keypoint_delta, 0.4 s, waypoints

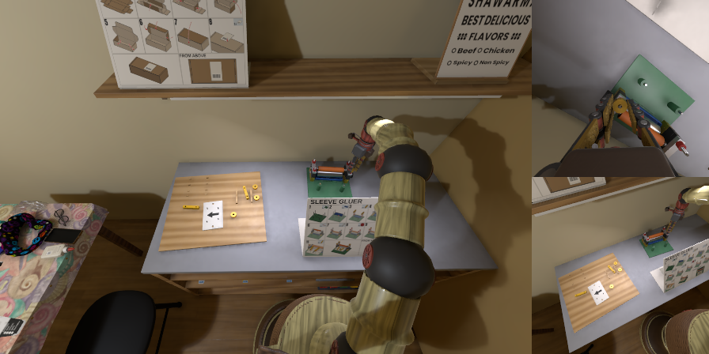R 454 796 673, 0 100 1, -81 1 -58, 27. Base. Camera 932, 0 79 61, 100 0 0

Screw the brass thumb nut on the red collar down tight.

R499501500480500469517499528 B500500500
